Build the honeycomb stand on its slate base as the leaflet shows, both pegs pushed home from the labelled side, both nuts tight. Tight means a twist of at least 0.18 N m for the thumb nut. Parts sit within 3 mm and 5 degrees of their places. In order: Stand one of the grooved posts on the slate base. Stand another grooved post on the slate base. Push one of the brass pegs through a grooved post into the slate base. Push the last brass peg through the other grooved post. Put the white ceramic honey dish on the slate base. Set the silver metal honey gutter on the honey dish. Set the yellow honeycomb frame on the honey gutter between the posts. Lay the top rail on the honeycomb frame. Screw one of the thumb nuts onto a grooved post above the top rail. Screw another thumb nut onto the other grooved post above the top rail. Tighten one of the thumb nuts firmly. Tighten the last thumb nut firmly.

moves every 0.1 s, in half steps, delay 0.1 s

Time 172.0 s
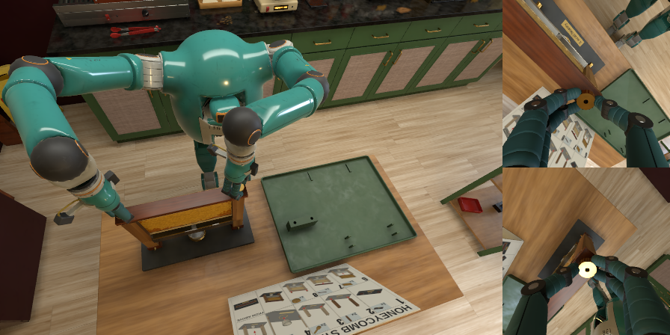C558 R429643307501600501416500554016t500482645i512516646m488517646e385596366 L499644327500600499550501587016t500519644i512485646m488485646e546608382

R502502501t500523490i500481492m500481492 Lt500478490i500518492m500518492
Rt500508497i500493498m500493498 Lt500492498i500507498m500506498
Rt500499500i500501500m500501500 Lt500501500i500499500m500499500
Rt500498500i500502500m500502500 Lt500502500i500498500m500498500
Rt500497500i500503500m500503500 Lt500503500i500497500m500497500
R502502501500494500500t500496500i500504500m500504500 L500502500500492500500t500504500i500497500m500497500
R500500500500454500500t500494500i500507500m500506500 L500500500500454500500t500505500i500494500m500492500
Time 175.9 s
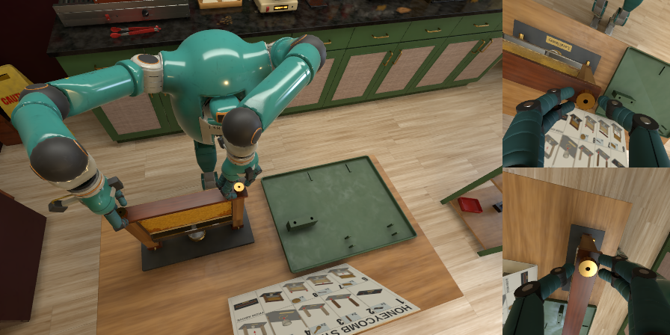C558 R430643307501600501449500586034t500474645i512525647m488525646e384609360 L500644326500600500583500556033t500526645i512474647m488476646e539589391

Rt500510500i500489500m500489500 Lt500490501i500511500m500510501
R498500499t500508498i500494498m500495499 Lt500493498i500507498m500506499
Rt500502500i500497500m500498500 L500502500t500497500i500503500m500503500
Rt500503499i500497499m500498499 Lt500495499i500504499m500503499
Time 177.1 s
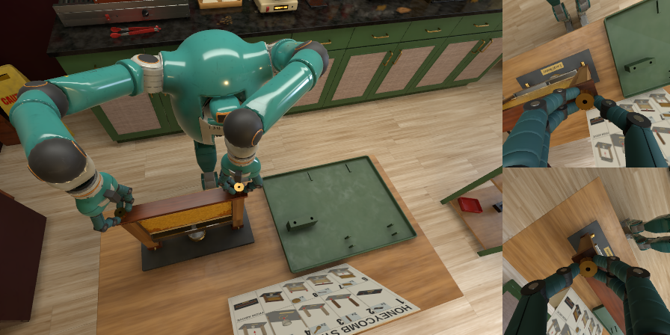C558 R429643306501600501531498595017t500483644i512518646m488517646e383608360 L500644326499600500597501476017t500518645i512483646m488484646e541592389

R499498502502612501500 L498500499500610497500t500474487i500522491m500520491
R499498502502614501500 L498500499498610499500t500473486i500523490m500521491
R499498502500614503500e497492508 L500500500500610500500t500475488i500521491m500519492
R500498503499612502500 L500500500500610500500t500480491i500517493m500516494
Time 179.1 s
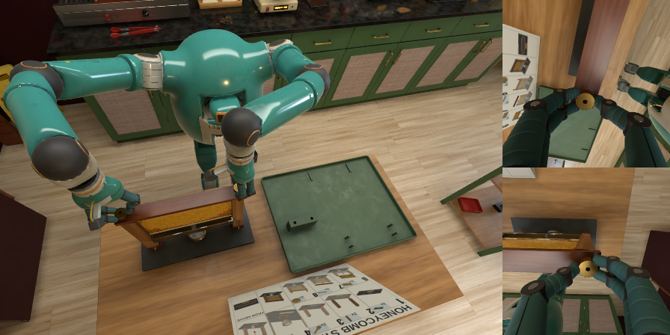C558 R430643307501600501403501476016t500483644i512517646m488517646e384598365 L499644327500600500464500593017t500518645i512483646m488484646e545604383

R500498497500612500500 L500500500500612500500t500475488i500520492
R498498499500606500500 L502500501498604499500t500480491i500517494m500516494
R498498499500566500500 L500500500498566499500t500477489i500519492m500518493
R498498499500524500500 Lt500478490i500518493m500517493
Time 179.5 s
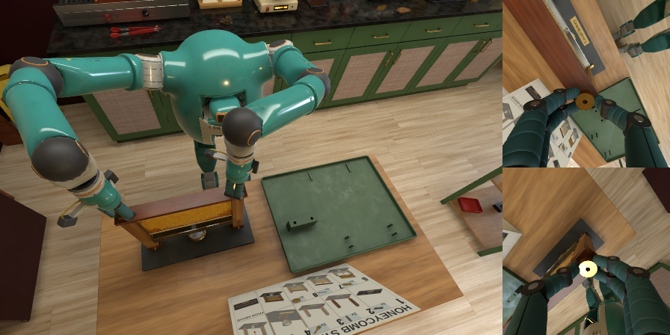C558 R430643307501600501413500550016t500483644i512517646m488517646e385596366 L499644327499600499538501593017t500518645i512483647m488484646e546606383

Lt500481492i500516494m500515494
hold
R500498500500500500500t500522490i500481493m500482493 Lt500486494i500512496m500511496
Rt500508497i500493498m500494498 Lt500495498i500504499m500504499
Rt500499500i500501500m500501500 Lt500501500i500499500m500499500
Rt500498500i500502500m500502500 L500500500500502500500t500502500i500498500m500498500
Rt500498500i500503500m500503500 Lt500503500i500497500m500497500
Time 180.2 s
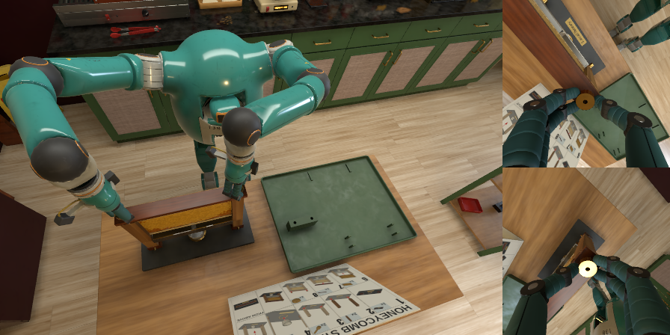C558 R429643307501600501416500554019t500482645i512518646m488518646e385596366 L499644327500600499542501591020t500519645i512482647m488483646e546606383

Rt500497500i500504500m500504500 Lt500503500i500496500m500496500
R500498500500494500500t500495500i500504500m500505500 L500500500500492500500t500506500i500494500m500494500
R499498502500454500500t500495500i500504500e502496501 L500500500500454500500t500504500
R500498503500412500500 L499498502502412501500
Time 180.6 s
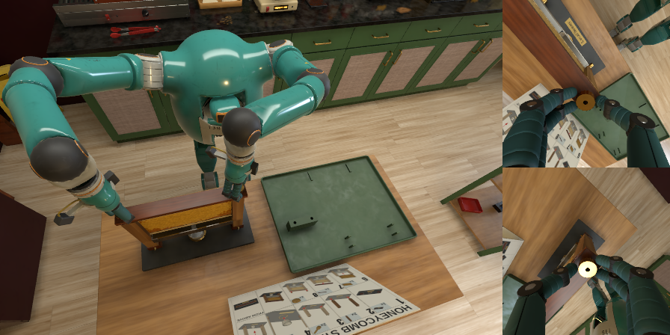C558 R429643307501600501415500553027t500478645i512522646m488522646e385596366 L499644327500600499541501591028t500523645i512478647m488479646e546606382

R500498503500392500500 L497496500502394501500i500499500
R499502502500388500500 L497500500500390500500
R500498500500386497500 L498498499500388500500
R499498502501388498500e498508496 L498496499500390500500
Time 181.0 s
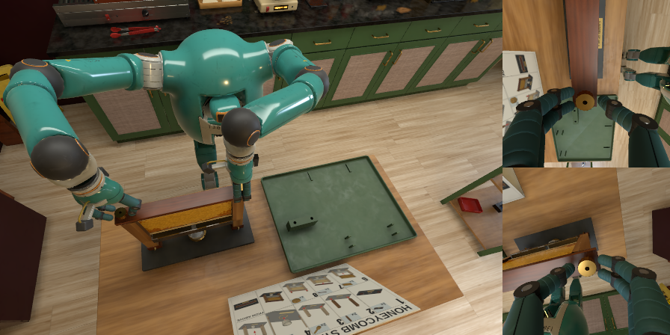C558 R429642307501600501401501483033t500475645i512525646m488525646e385598365 L499644327500600500471500596033t500526645i512475647m488475646e545604383

R499498502500388500500 L498498499500390500500
R499498502498388499500 L498498499499390502500
R499498502498388499500e494504501 L500498497499388502500
R497500500500388500500 L500500497500388500500e495486507
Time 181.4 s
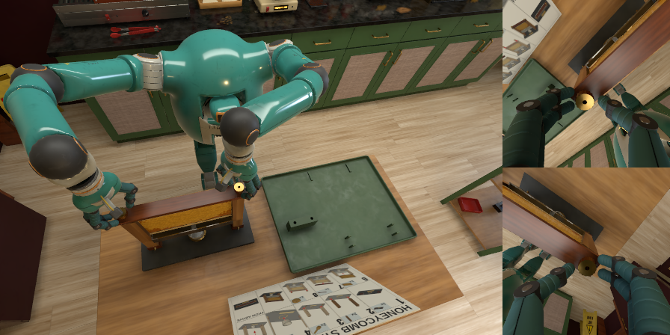C558 R429642307501600501446501416033t500475645i512525646m488525646e384600364 L499643327500600500410500544033t500526645i512475647m488475647e544603384

R499500502500388500500 L501500498500390500500
R497500500500388500500 L500496500500390500500
R498500499500386500500 L501500498502388501500
R500500497500386500500 L500500497499388502500
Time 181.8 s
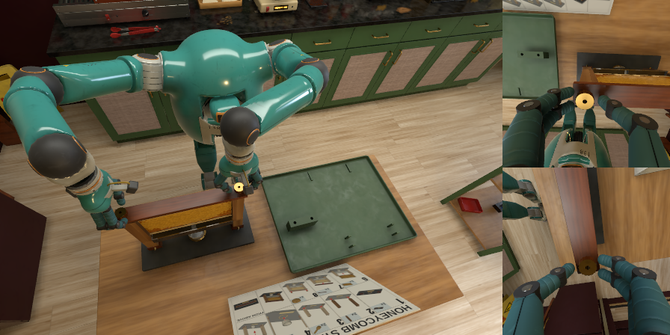C558 R429642308501600501526501403033t500475645i512525646m488525646e383602364 L499643326500600500406500465033t500526645i512475647m488475646e543600385

R500500497500388497500e498504499 L501498498499390502500
R498500499501388498500 L503498500500390500500
R498498499500388500500 L503500500502390501500
R500502500500388500500 L500502500502390501500
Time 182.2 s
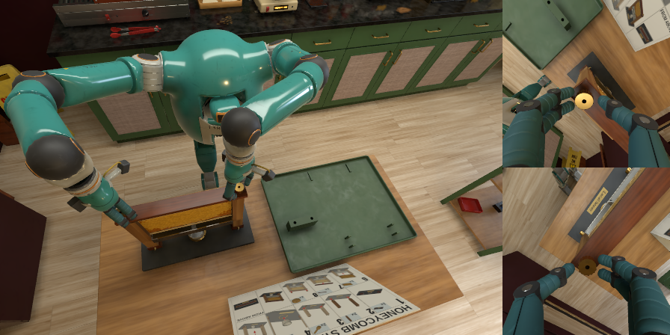C558 R429642307501600501589499454033t500474645i512525646m488525646e383603363 L499643326500600500462499407033t500526645i512475647m488475647e543598386

R500500497498388499500 L503500500500388500500
R501500498498388499500e500504497 L502498501500390500500e495480511
R500500500500388500500 L502500501500390500500
R501500498500388500500 L502500501500390500500
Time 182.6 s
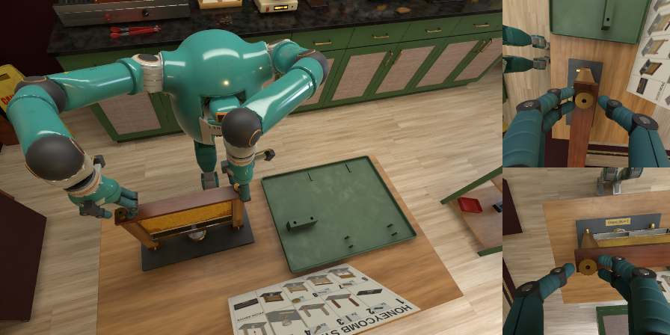C558 R429642307501600501594499534033t500474645i512525646m488525646e383606362 L499643326500600500541500409033t500526645i512475647m488475647e542595387

R501502498498386499500e501506496 L502502501499388502500
R501502498498386499500 L502500501500390503500
R503500500498388499500 L500500503502390501500
R503502500500388500500 L499500502502390501500
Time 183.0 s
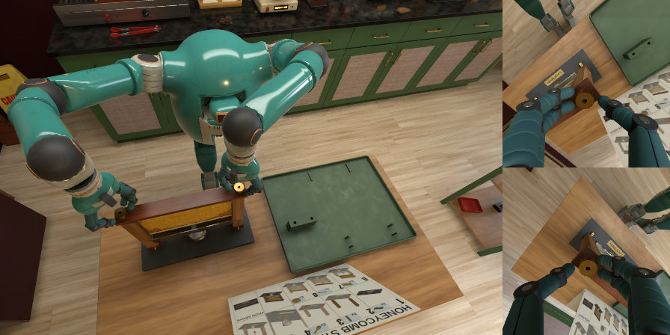C558 R429642307501600501537499593033t500474645i512525646m488525646e383607361 L500644326499600500595500468033t500526645i512475647m488475647e541592389

R502502501500388500500e502504497 L499502502500388500500
R502504501500396500500 L499502502500396500500
R502500501498434499500 L499500502500436500500
R500502500500474500500 L500502500500476500500
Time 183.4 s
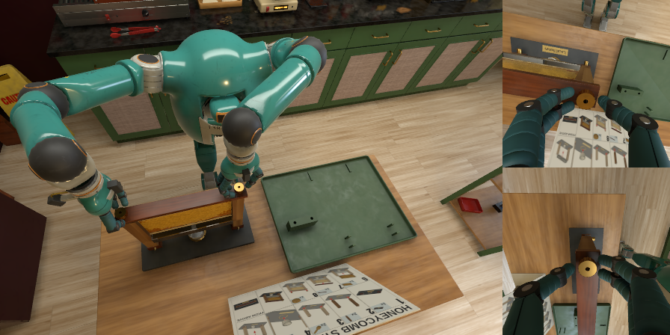C558 R429642307501600501459499591033t500474645i512525646m488525646e383609360 L499644327500600500589500546033t500526645i512475647m488475647e539589390

R500500497500496500500
R501500498
Rt500503500i500496500m500497500 Lt500496500i500505500m500504500
Rt500510500i500489500m500490500 Lt500492500i500508500m500507500
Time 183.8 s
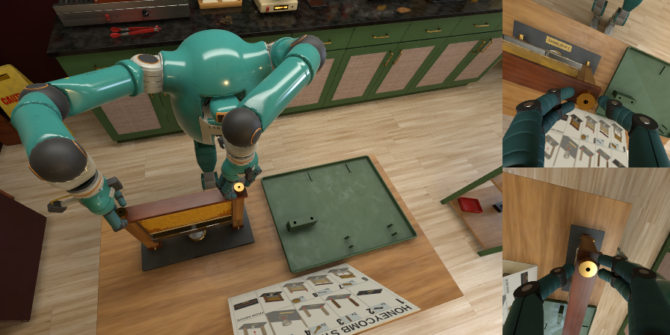C558 R429643306501600501449500586033t500474645i512525646m488525646e384609360 L499644327500600500583500555033t500526645i512475647m488475646e539589391

Rt500506499i500494499m500495499 Lt500492498i500507498m500506499
Rt500501501i500498500m500499501 Lt500498500i500503500m500502500
Rt500504499i500496499m500497499 Lt500501500i500505500m500504500
Rt500516494i500486495m500487496 Li500499500
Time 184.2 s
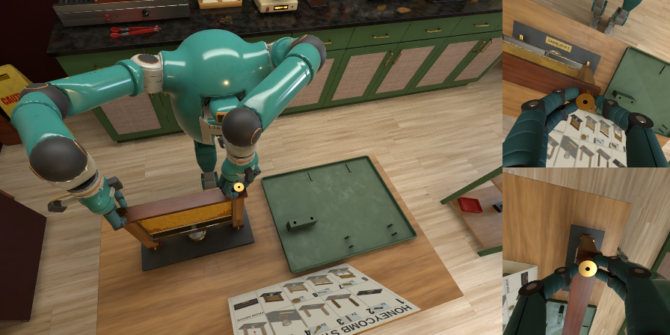C558 R429642307501600501449500586023t500480645i512520647m488520646e384609360 L499644327500600500584500555022t500520645i512481646m488481646e539589391

R498500499500508500500t500527487i500477491m500478492 L500500500500508500500i500499500m500504500
R498500499500546500500t500529484i500475489m500477490 L500500500500546500500t500489496i500508497m500506497
R498500499500588500500t500529484m500477490e499490504 L501500498500586500500t500479491i500516494m500513494
R498500499502608501500m500477490 L501500498500606500500
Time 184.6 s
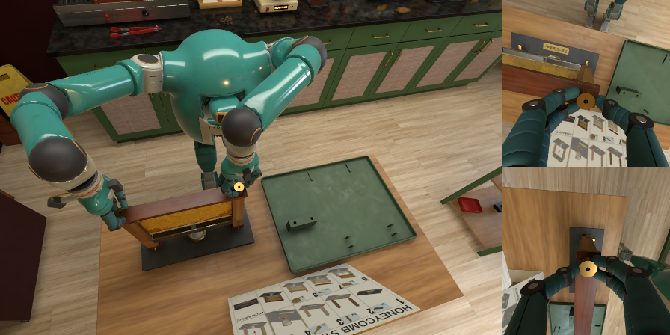C558 R429643306501600501470499595017t500483644i512517646m488517646e383609360 L499644326500600500594500535019t500520645i512483646m488484646e539590390

R498498499502612501500 L501500498500610500500t500478490i500517493m500514494
R499498502500612500500 L500500497500610500500t500479491
R499500502500612500500e495488507 L500498497498610499500t500478490i500518493m500516494
R499498502500614500500 L498500499498612499500t500475488i500521491m500518492
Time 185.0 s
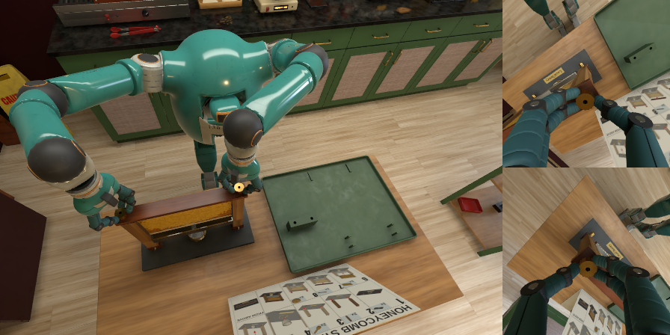C558 R429643307501600501550499587017t500483644i512517646m488517646e383608361 L499644326499600500590501456017t500518644i512483646m488484646e541593388

R499498502502614501500 L500500500498612499500t500472486i500523490m500521491e502508494
R499498502502612501500 L498498499498610499500t500471484i500524489m500522490
R499498502500612503500 L498500499498610499500t500472485
R500500503500614503500 L498500499501612498500
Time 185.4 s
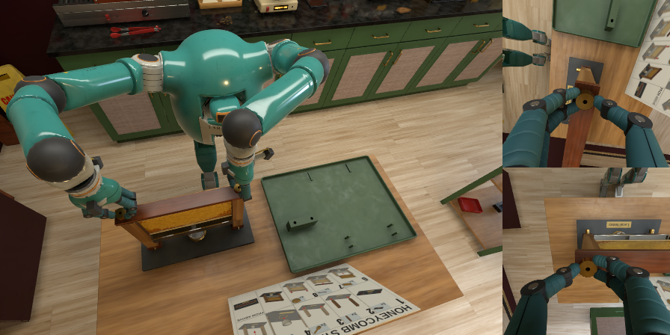C558 R429643307501600501598499522016t500483644i512517646m488517646e383606362 L499644326499600500530500404017t500518644i512483646m488484646e543595387

R500498503500614500500e499488504 L497500500501612498500
R500498500500612500500 L497500500498610499500
R500498500502612501500 L499500502497610500500
R502498501502612501500e504486505 L500500500500612500500t500474487i500523491m500520492
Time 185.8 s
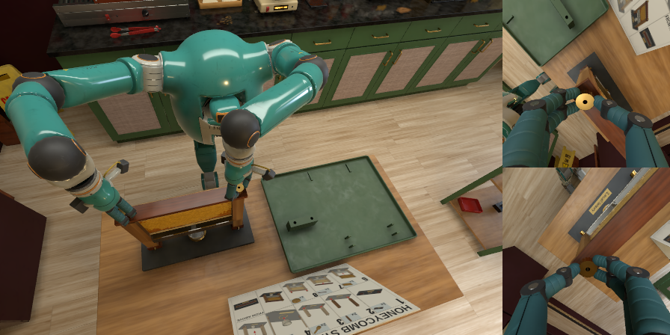C558 R429643307501600501582500443017t500483644i512517646m488517646e383604363 L499644326500600500450500413017t500518644i512483646m488484646e543599385

R502498501500614500500 L500500500500612500500t500479491i500519493m500516494
R502498501500614500500 L499500502498610499500t500476488i500521491m500518492
R502498501502612501500 L498500503498610499500t500473486i500523490m500521491
R502498501502612501500 L499500502500612500500t500478490i500519492m500517493
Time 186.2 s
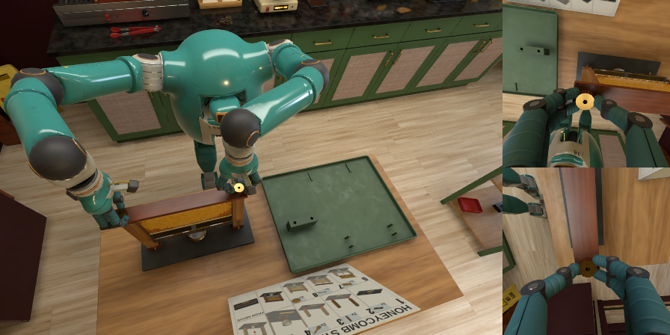C558 R429643307501600501512501401017t500483644i512517646m488517646e383602364 L499644326500600500403500477017t500518644i512483646m488484646e544601384

R501498498502614501500e505484506 L499500502500612500500t500480491i500518493m500515494
R501498498500614500500 L499500502500610500500t500479490i500519492m500516493
R503498500500612500500 L502500501500610500500t500479491i500518493m500516494
R500498500502612501500 L502500501500612500500t500480491m500515494
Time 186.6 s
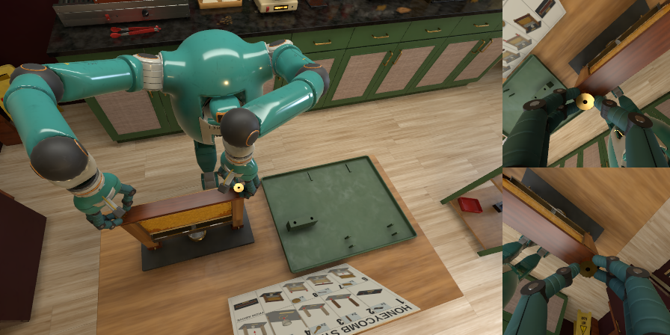C558 R429643307501600501435501424017t500483644i512517646m488517646e384600364 L499644327500600500417500555017t500518644i512483646m488484646e545603384

R501498498502614501500 L502500501500612500500t500479490i500519492m500516493
R501498498500614500500e507484505 L502500501500610500500t500476488i500521491m500518492
R498498499500612500500 L502500501500610500500t500473486i500524490m500521491
R498498499500612500500 L502500501501612498500t500471485i500525489m500522490
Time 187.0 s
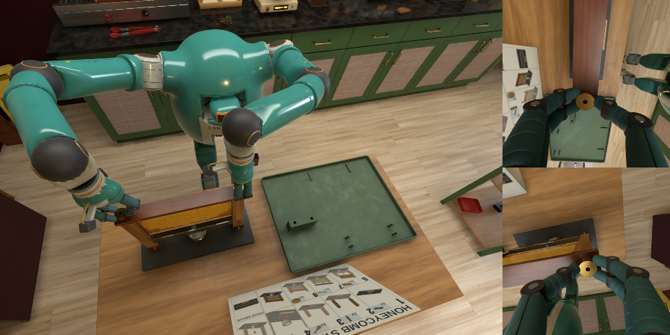C558 R430643307501600501400501497017t500483644i512517646m488517646e385598365 L499644327499600500483500599017t500518644i512483646m488484646e546605383

R500498497500606500500 L502500501501604498500
R498498499500568500500 L500500500500566500500
R500498500 Lt500474487i500523490m500520492
L500500500500504500500t500479491i500518493m500515494
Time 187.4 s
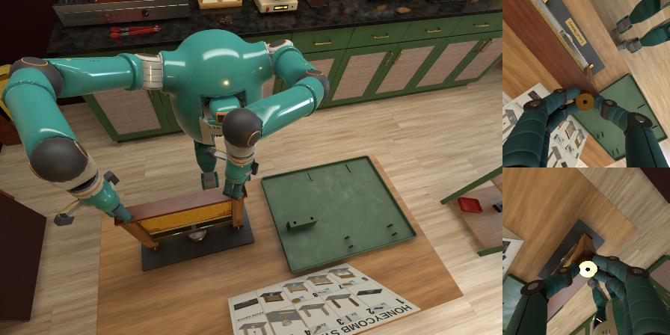C558 R429643307501600501416500555017t500483644i512517646m488517646e385596366 L499644327499600500542500591017t500518644i512483646m488484646e546607382

Lt500480491i500517493
R500498500500500500500
Rt500522490i500481492m500482493 Lt500485494i500513495m500511496
Rt500508497i500493498m500494498 Lt500495498i500505499m500504499
Rt500499500i500501500m500501500 Lt500501500i500499500m500499500
Rt500498500i500502500m500502500 Lt500502500i500498500m500498500
Rt500497500i500503500m500503500 Lt500502500i500497500m500497500
Rt500497500i500504500m500504500 Lt500503500i500496500m500496500
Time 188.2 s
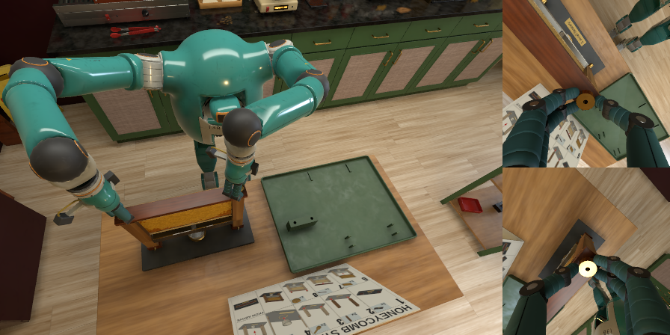C558 R430643307501600501416500555022t500480645i512519646m488520646e385596365 L499644327499600500542500591022t500521645i512481646m488482646e545607382

R500500500500494500500t500495500i500506500m500505500 L500500500500494500500t500505500i500494500m500493500
R499498502500454500500i500504500e500498500 L500498500500456500500t500504500m500495500e499488504
R499498502500412500500 L499498502500412500500
R500498503500392500500t500498501 L497496500500392500500
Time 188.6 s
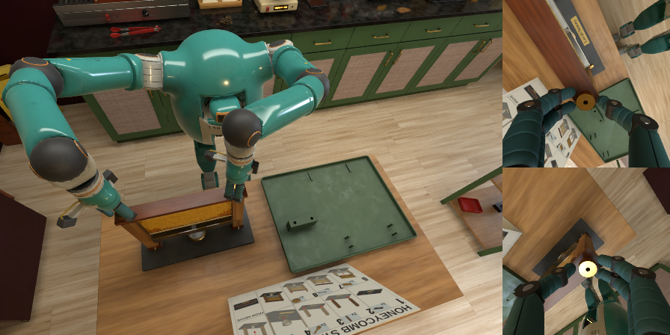C558 R429642307501600501406501535031t500476645i512524646m488524646e385596365 L499644327500600500521500598032t500525645i512476646m488476646e545606382

R500500503500388500500 L497496500500390500500
R499498502498386499500e494508498 L498496499500390500500
R499498502498386499500 L498498499499388502500
R499496502500388500500 L498498499499388502500
